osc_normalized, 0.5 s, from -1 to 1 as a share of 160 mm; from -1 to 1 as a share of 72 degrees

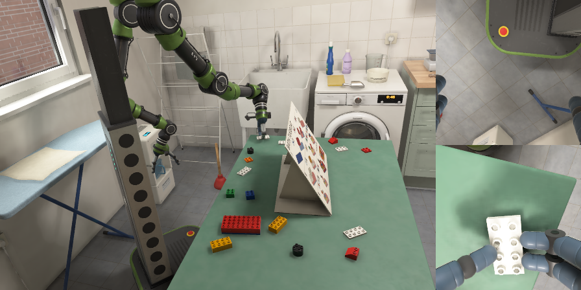R 554 -118 888, -3 -6 -100, 46 88 -7, 21, tips 0 -19 129, 12 19 130, -12 19 130. L 104 220 721, 4 -1 -100, -100 0 -4, 126, tips 0 75 145, 12 -74 147, -12 -74 147. Base. Camera -292 -1399 1627, 37 81 -44, 88 -46 -11

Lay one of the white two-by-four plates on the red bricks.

[-0.270, -0.342, 0.301, 0.026, -0.116, 0.067, 0.90, 0.000, 0.000, 0.000, 0.000, 0.000, 0.000, 0.000, 0.000, 0.000, 0.000, 0.000, 0.000, 0.000, 0.000, 0.000, -1.00, 0.000, 0.000, 0.000, 0.000, 0.000, 0.000, 0.000, 0.000, 0.000, 0.000, 0.000, 0.000]
